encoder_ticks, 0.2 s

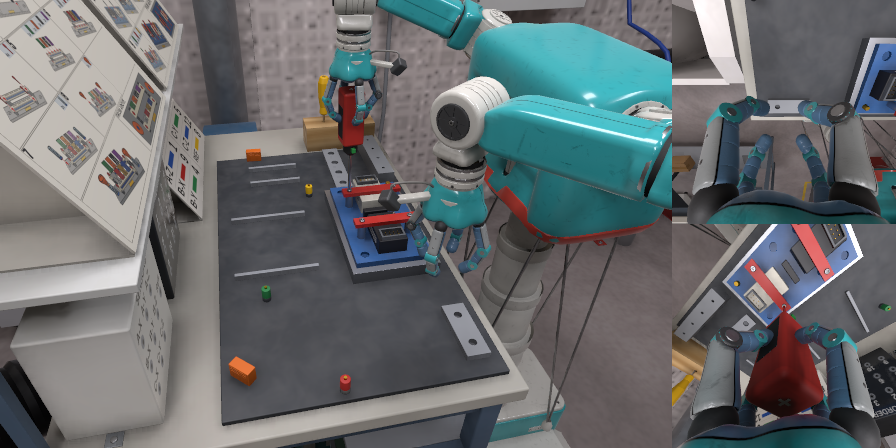R joints 109 39 -74 92 -68 94 -108, 418 -54 256, 0 0 -100, 100 10 0, 35, tips 0 -24 121, 24 0 121, 0 25 121, -24 0 122. L joints 98 85 -82 122 -70 87 11, 370 309 200, 0 0 -100, 71 -71 0, 45, tips 0 29 123, 29 0 123, 0 -29 123, -29 0 123. Torso joints 458. Base. Camera 625 780 636, -17 -79 -60, -98 21 1
3285,2488,1201,3098,1276,3116,821,35,0,-24,121,24,0,121,0,25,121,-24,0,122,3164,3020,1119,3441,1253,3033,2177,45,0,29,123,29,0,123,0,-29,123,-29,0,123,458,0,0,2048

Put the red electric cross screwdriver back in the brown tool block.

3297,2504,1212,3099,1291,3134,816,20,0,8,100,-18,1,87,0,-18,87,19,1,87,3164,3020,1119,3443,1252,3033,2178,44,0,30,123,29,0,123,0,-29,124,-29,0,123,458,0,0,2048
